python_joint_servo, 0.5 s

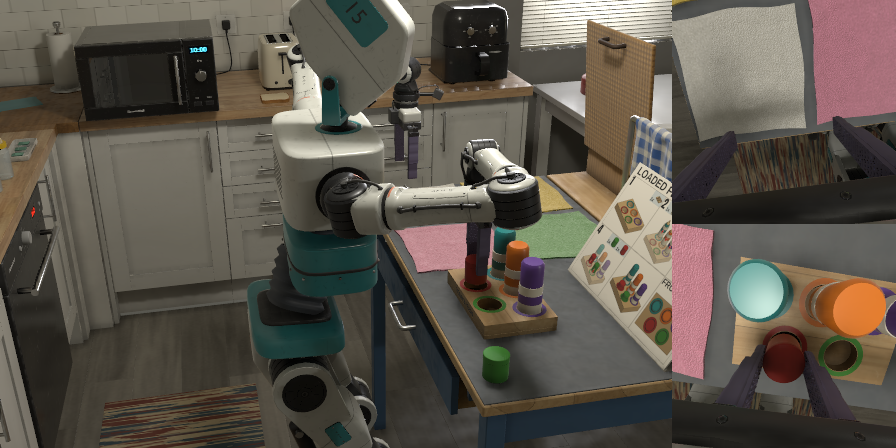R joints 103 35 -97 121 -80 85 -96, 355 -108 948, 0 0 -100, 1 -100 0, 50. L joints -1 109 16 128 114 -89 41, 310 349 1020, 0 0 -100, 0 -100 0, 128. Torso joints 345. Base. Camera -201 -1597 1776, 14 90 -42, 98 -17 -3
right.servo_j([1.805, 0.619, -1.690, 2.118, -1.403, 1.484, -1.675])
right.gripper.move(0.050)
left.servo_j([-0.019, 1.906, 0.274, 2.241, 1.988, -1.553, 0.716])
left.gripper.move(0.128)
torso.move(0.345)
base.move(0.000, 0.000, 0.000)

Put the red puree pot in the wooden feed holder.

right.servo_j([1.795, 0.628, -1.696, 2.120, -1.409, 1.476, -1.674])
right.gripper.move(0.044)
left.servo_j([-0.017, 1.904, 0.273, 2.241, 1.987, -1.554, 0.716])
